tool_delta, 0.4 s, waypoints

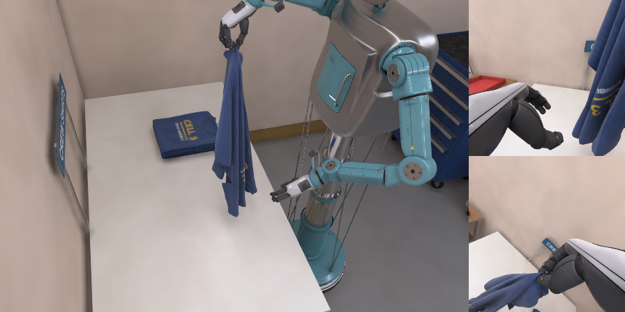R 21 599 1095, 0 100 0, -95 0 -31, 0, tips 15 38 124, 21 53 126, 3 52 124. L 211 1120 968, -55 73 41, 65 6 76, 50, tips 15 -14 124, 21 -79 125, 4 -79 125. Base. Camera 2258, 3 70 72, 100 -4 0

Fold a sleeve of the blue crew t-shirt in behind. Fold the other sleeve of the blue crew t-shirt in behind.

R498500495500500504500t504530486i498479490m501493496 L510507509504504486500t500500500i500500500m500500500
